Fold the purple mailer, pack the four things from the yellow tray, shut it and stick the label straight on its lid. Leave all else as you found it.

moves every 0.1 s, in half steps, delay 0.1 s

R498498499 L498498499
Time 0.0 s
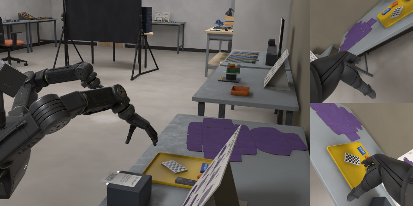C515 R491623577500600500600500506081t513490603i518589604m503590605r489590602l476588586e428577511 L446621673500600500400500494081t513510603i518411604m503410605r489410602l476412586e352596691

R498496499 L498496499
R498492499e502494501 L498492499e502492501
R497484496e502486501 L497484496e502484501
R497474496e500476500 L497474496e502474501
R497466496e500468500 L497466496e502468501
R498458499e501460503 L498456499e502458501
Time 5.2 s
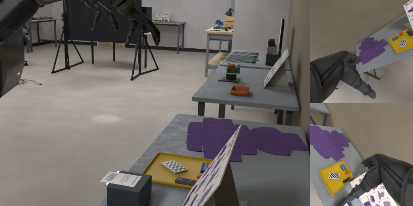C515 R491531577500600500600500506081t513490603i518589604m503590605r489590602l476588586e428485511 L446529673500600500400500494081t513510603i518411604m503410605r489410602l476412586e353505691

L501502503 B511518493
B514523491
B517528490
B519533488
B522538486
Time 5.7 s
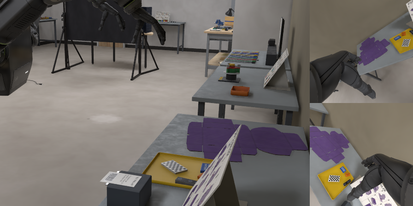C515 R497531584500600500600500504081t513490603i518589604m503590605r489590602l476588586e432486519 L454529681500600500400500496081t513510603i518411604m503410605r489410602l476412586e361505702

B525543485
B528547484
B530550482
B532553480
B533556479
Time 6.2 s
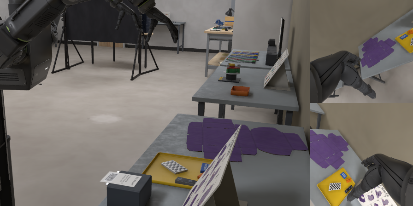C515 R509531599500600500600500498081t513490603i518589604m503590605r489590602l476588586e441485538 L472529698500600500400500502081t513510603i518411604m503410605r489410602l476412586e381505724

B535559479
B536561478
B538563477
B538564477
B539565477
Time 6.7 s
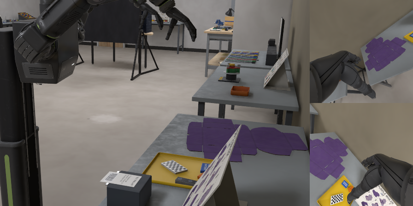C515 R528531618500600500600500490081t513490603i518589604m503590605r489590602l476588586e455485562 L498529719500600500400500510081t513510603i518411604m503410605r489410602l476412586e410505752

B539565476
B539565476
B538564477
B538563477
B537561478
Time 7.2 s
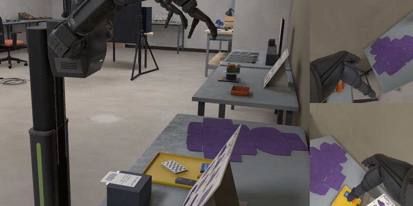C515 R551531637500600500598500482081t513490603i518589604m503590605r489590602l476588586e473485587 L530529740500600500402500518081t513510603i518411604m503410605r489410602l476412586e443505781

B536559478
B534557479
B532554480
B530551482
B528547483
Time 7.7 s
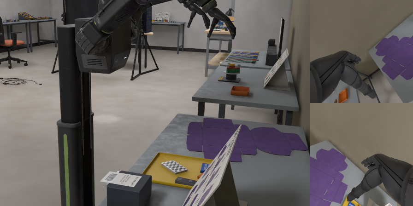C515 R573531652500600500597500474081t513490603i518589604m503590605r489590602l476588586e490485608 L560529757500600500403500526081t513510603i518411604m503410605r489410602l476412586e476505804

B525543485
B522538486
B520534488
B517529489
B514524491
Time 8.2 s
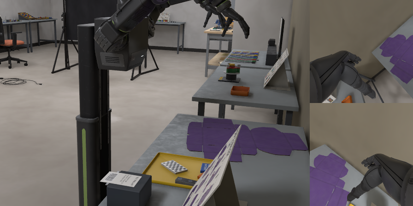C515 R588531662500600500595500469081t513490603i518589604m503590605r489590602l476588586e504485623 L581529768500600500405500531081t513510603i518411604m503410605r489410602l476412586e500505819

B511519493
B508513496
B504508498
hold
hold
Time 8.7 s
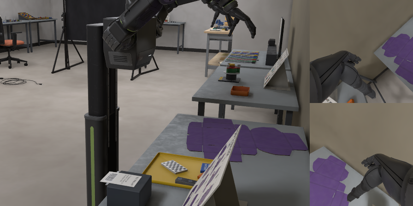C515 R595531666500600500594500467081t513490603i518589604m503590605r489590602l476588586e510485628 L590529772500600500406500533081t513510603i518411604m503410605r489410602l476412586e511505824

hold
hold
hold
hold
hold
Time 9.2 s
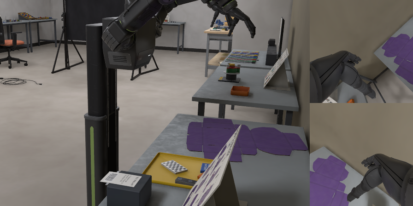C515 R595531666500600500594500467081t513490603i518589604m503590605r489590602l476588586e510485629 L590529771500600500406500533081t513510603i518411604m503410605r489410602l476412586e511505825

hold
hold
hold
hold
hold
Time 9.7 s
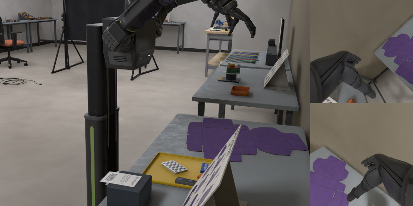C515 R595531666500600500594500467081t513490603i518589604m503590605r489590602l476588586e510485629 L590529772500600500406500533081t513510603i518411604m503410605r489410602l476412586e511505825

Lt502499500i500499500
Lt523485502i501495498m500495499r500499500
Lt545460494i502481490m500484497r499491497l499498498
Lt548436477i504473482m500475492r498479490l496495497
Lt522424462i504477482m500469484r497476485l493489491
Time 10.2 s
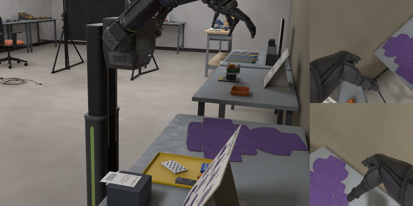C515 R595531666500600500594500467081t513490603i518589604m503590605r489590602l476588586e510485629 L590529772500600500406500533080t535497605i519405602m503405605r489408602l476412586e511505825

Lt493437464i503487488m500480487r497482488l491486487
Lt482462476r498491492
Lt485483489i500496496m500494494r499493493
Lt493495497r499496495
R496500500 Lt496498500l499498497
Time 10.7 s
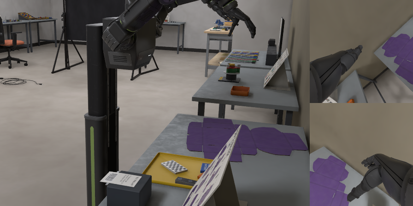C515 R595531666500600500594500467081t513490603i518589604m503590605r489590602l476588586e510485629 L590529772500600500406500533025t551415563i523381583m503375589r486382586l467399575e511505825

R496508511511500501500 Lt498499500i500499499
R495522534527500506500 Lt499500501i500500499r500499499
R493540567553502511500e522534485
R489550603581506519500e532550479
R484546633610514529500e539568471
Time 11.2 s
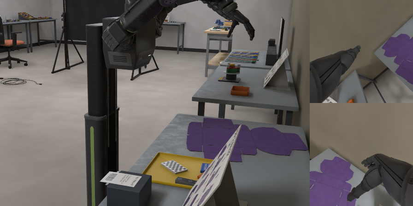C515 R594534672497599513594507467081t513490603i518589604m503590605r489590602l476588586e512488628 L590529772500600500406500533025t547413563i522380581m503371586r485378582l467399574e511505825

R480528651637524541500e544588462 Lt500499499
R483496651659538556500e543608455 Li500500501
R499460630677552573500e540628452
R525428582690568594500e534646450
R563418514698580616500e524660452 Li501500500
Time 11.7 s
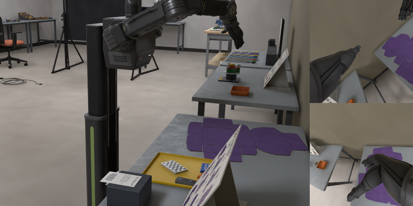C515 R592537704485542589578561484081t513490603i518589604m503590605r489590602l476588586e520505621 L590529772500600500406500533025t547413562i522379581m503371586r485378582l467399574e511505825

R602440435700590638500 Li500499498
R629496361700594656500
R635578305697594668500 Li500500499
R615668276692592677500 Li500501501
R571746276684588679500e440674476
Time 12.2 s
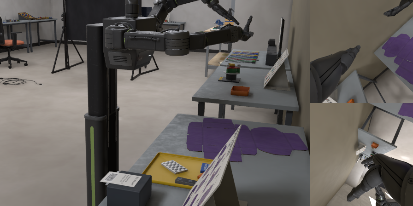C515 R615525691564440547514570570081t513490603i518589604m503590605r489590602l476588586e521539611 L590529772500600500406500533025t547412562i522379580m503371586r485378582l467399574e511505825

R512798304675582676500e427660483
R452820343660576670500e420644488
R405808379644570657500e414622491
R376774397625566642500e414598489
R369730398603562623500e417574489
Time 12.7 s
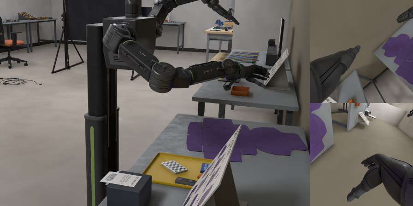C515 R619586650583550476539478589081t513490603i518589604m503590605r489590602l476588586e507570607 L590529772500600500406500533024t547412562i522380581m503371586r485378582l467399574e511505825

R376684386583560603500e426550484
R392638377561554579500e437530481
R415598385543544558500e452516483
R442560415525530537500
R467530452513516518500
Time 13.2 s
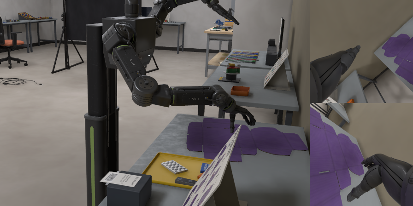C515 R593626628521598501586481548081t513490603i518589604m503590605r489590602l476588586e492581603 L590529771500600500406500533024t547412562i522380581m503371586r485378582l467399574e511505825

hold
R496502495501502503500
hold
R498498499
hold
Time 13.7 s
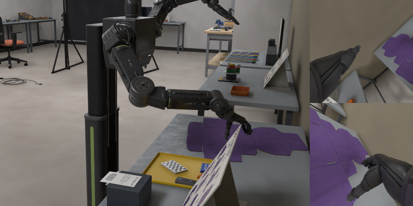C515 R589630622513599506590486541081t513490603i518589604m503590605r489590602l476588586e490582602 L590529772500600500406500533024t547412562i522380581m503371586r485378582l467399574e511505825

hold
hold
R496498500
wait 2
R496498498
hold
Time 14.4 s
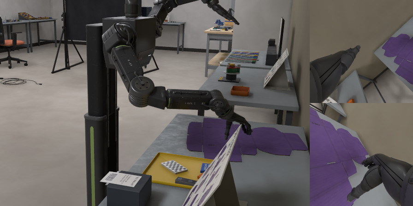C515 R589630622513599506590486541081t513490603i518589604m503590605r489590602l476588586e489582602 L590529772500600500406500533024t547412562i522380581m503371586r485378582l467399574e511505825

hold
hold
L499540490498508499500
L501582482497518496500
L503616474496526495500e516564520
R499498502 L506624473496528495500e512554516
